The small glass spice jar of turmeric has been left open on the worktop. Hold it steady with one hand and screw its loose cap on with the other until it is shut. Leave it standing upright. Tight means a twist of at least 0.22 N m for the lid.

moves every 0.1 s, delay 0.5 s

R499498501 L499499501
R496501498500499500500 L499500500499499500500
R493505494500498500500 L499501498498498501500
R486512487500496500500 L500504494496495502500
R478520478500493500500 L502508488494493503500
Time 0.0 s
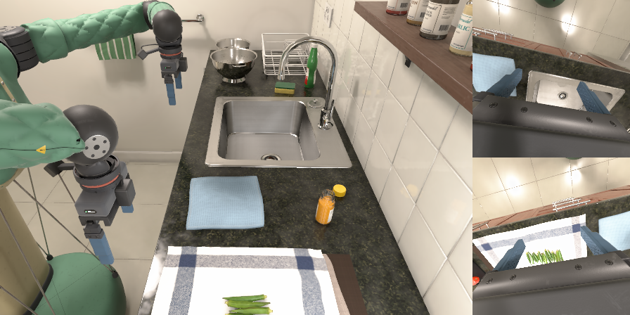C536 R447620352500600500503500600110e348521286 L453619496500600500503500600110e413582614

R471528471500489499500 L504510484492491504500
R467534467501486497500 L505510482491489505500
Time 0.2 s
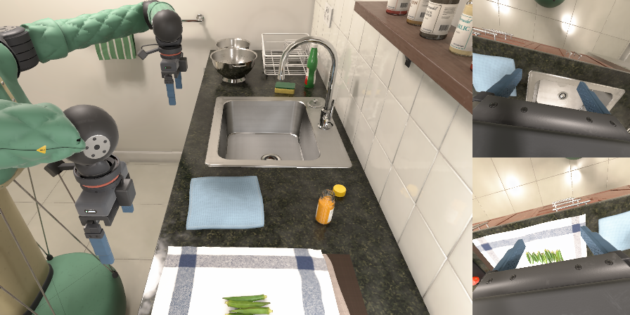C536 R447620352500600500503500600110e348521286 L453619496500600500503500600110e413582614

R469533472501485496500 L505510483491489505500
R476526482501487495500 L504507487493492504500
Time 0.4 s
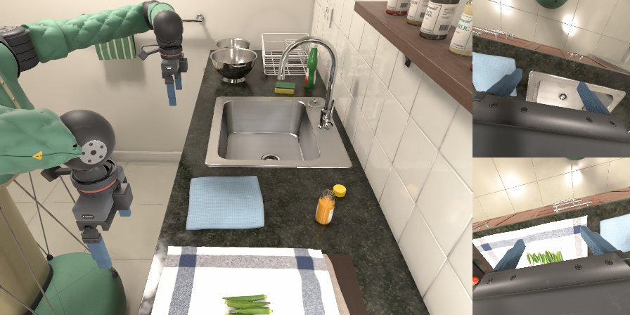C536 R446622350500600500501500600110e346523284 L453620495499600498501502600110e413582614

R483519489501489495500e479529490 L503505493495494502500
R486517492500489495500e485504498 L503504495495495502500
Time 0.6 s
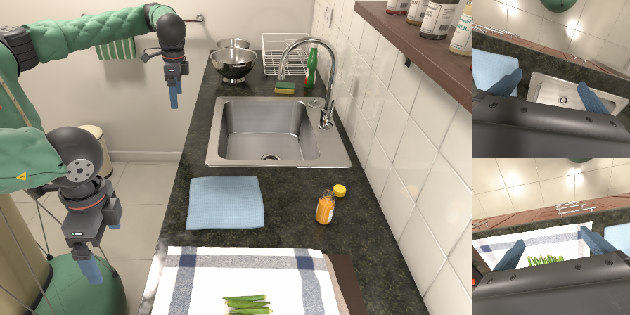C536 R441627345500600500494500600110e342528280 L454622492496600493495507600110e414584613

R486516492500489495500e487484503 L504504495495495502500
R487520496500483490500e488468508 L505506491494493503500
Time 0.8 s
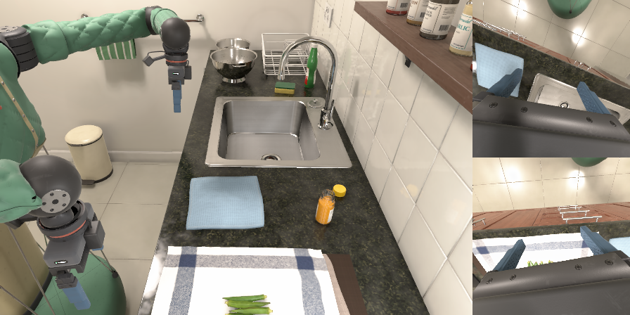C536 R434635338502600502484498599110e332540273 L455624488493599486486513598110e415587613

R489525500501474481500e484471509 L507507486492491504500
R496523510500469475500e483493502 L509507483491489505500
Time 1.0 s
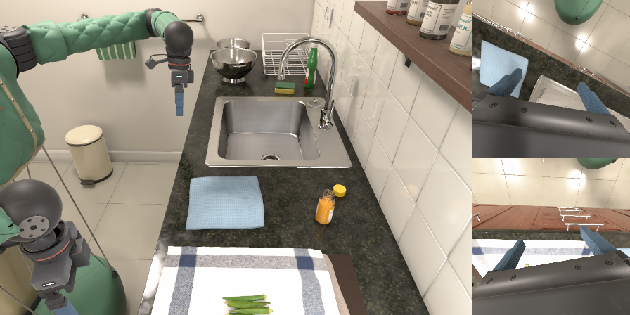C536 R431640335505600503476498597110e324553268 L456626485492598482481516597110e415590612

R509513523497467470500 L511507482490488505500
R523502536493467468500 L513508482489487505500
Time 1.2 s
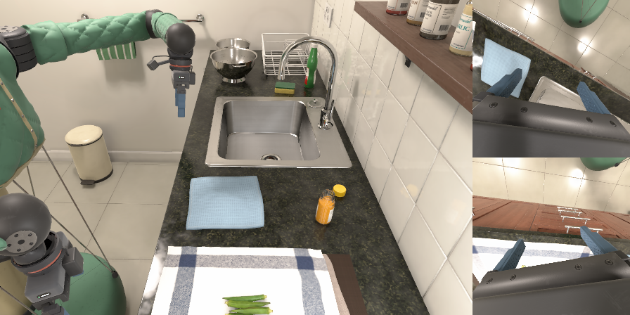C536 R427645333510599505466499594110e319554267 L457627484491597478476520595110e415591612

R534490546489469468500 L515509483489487506500
R537484546487475472497 L515507486490488505500
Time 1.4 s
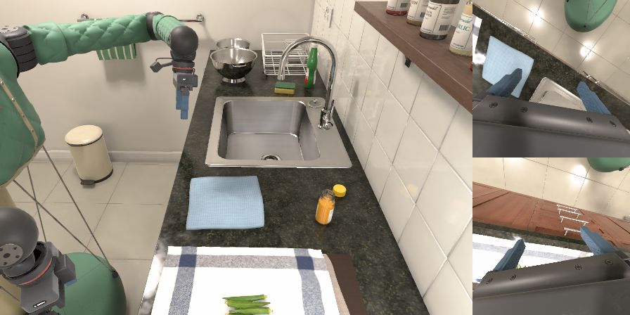C536 R425650332518598507453502588110e316546269 L459629482490596473470523593110e415593612

R532484538488483479500 L512504489492490504500
R526486530490489485500 L509502492493492503500
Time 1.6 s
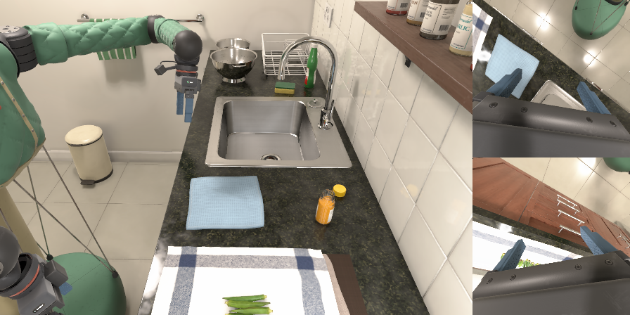C536 R425654334534593513435513575110e311542271 L461630478489593466462528588110e416596611

R523486526491491488496 L507502493494494502496e502508496
R522487524491491490500 L508502493494494502500e503507495
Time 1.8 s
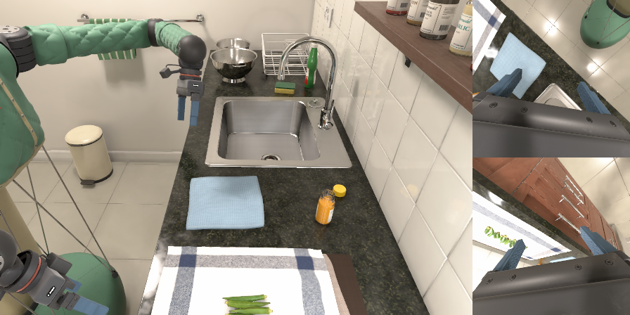C536 R431654342551584518425534556110e310547269 L464632474489590457452533582110e416599610

R523488523490492491500e524597508 L509502492494493503500
R524490523490493493500e531588513 L510502493494493503500
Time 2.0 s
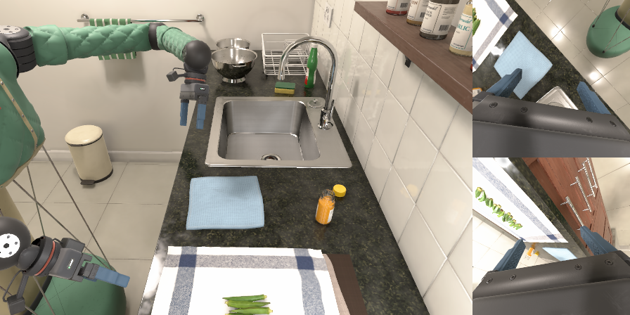C536 R437652350561577520424549543110e313561266 L467634471489587452446535576110e416603609

R524489524490493494495e536574517 L510502494495494502497
R526490526489492494500 L511502494494493503500
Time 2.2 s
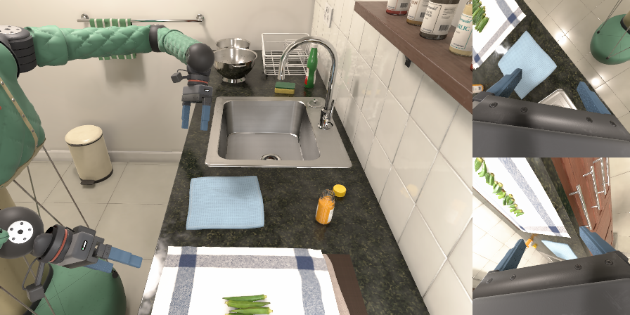C536 R443649356567572520427560532107e315576263 L469634469490584447441538571110e416605609

R531489529487491495500 L513502492493492504500
R535489533485490496496 L515503491492491504496
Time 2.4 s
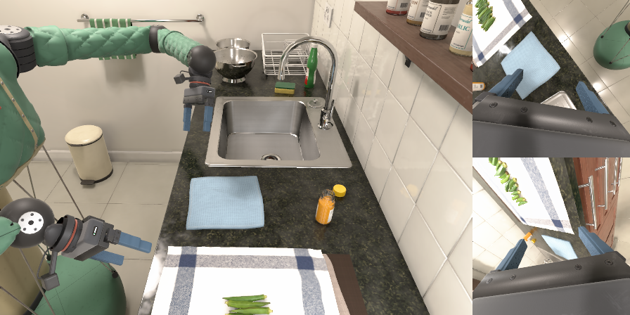C536 R449646362571567520430569520103e318594263 L471635467491581442436540566106e416605609

R538489534484490498500 L517502490491490504500
R541490535483489500495 L520502490491489504495
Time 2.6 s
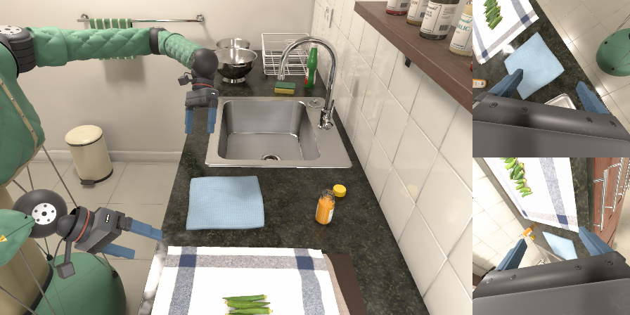C536 R455645367574565519433573511098e324611266 L474636465492579439432541561103e416607608

R545491536481488502500 L522503490490488505500
R548492538480487503495 L524503489490487505496
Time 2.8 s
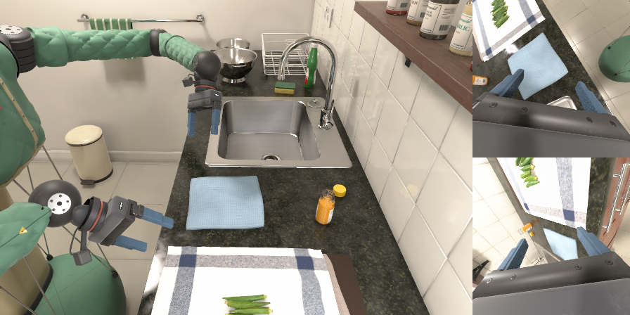C536 R461643372575564518435576500098e332624270 L476637463494576435428541555103e417609608

R550493539480487505500 L526504490489487505500
R550495538481486508496 L527503490489487505495e505516488
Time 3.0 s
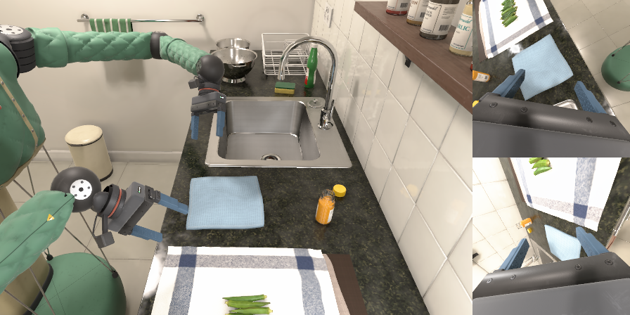C536 R469641379575564516437577487094e345635276 L480638461496572430423542548099e417612607

R550496536482486510500 L528503490489487505500
R551496535482485511495 L529502490489487505497
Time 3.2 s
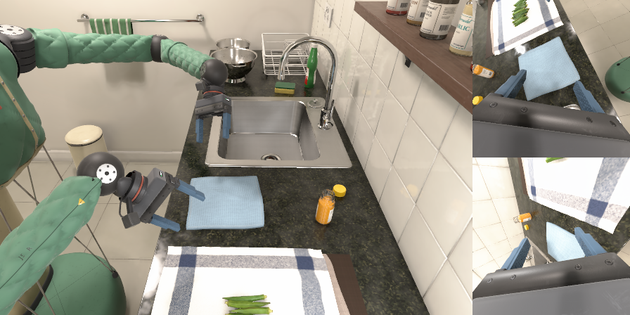C536 R478639386573567514438574472089e359641283 L485639459499567426418542539094e417614606

R551497533483485512500 L529504490489487505500
R552497532485485512496 L530504489489487505497
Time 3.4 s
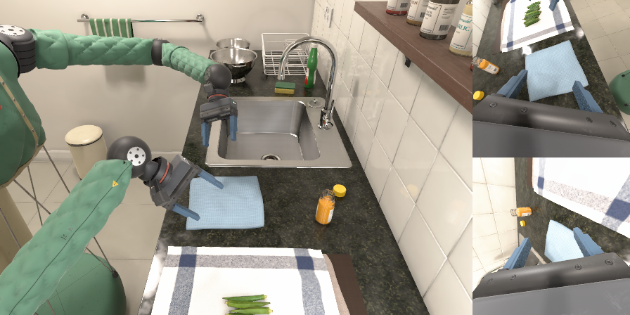C536 R489638395570571511440566455084e375643292 L491640456504561421413541527090e417618604

R553498532487485513500 L531504487489487505500
R552498529488486513497 L532505487490487506500e510514478
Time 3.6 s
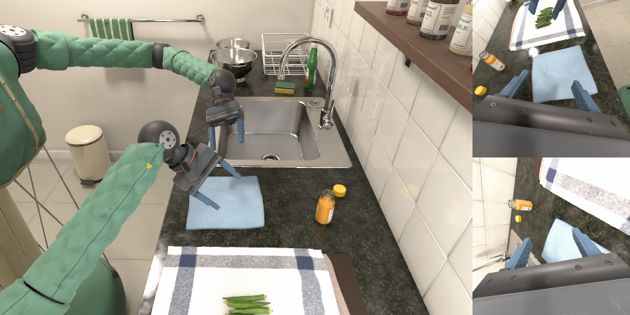C536 R500638402564577508441555440080e390641302 L497641454509555417409539516085e418621603

R553499528489486512500 L533505485490486506500
R555500526491487511500 L535505485489486505497
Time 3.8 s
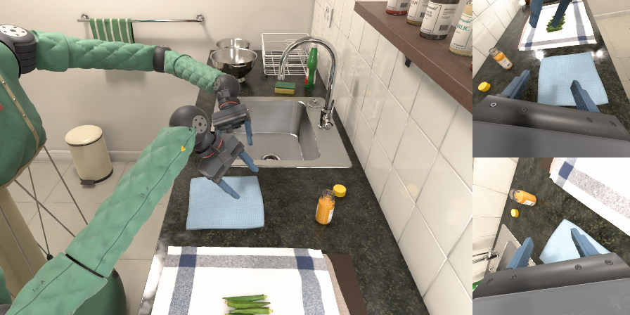C536 R511637410556583504445541428075e404637312 L503642452515549414407536505082e419624601

R555504524494488508500 L534506485489487505500
R556508523495489506500 L534507485490487505500
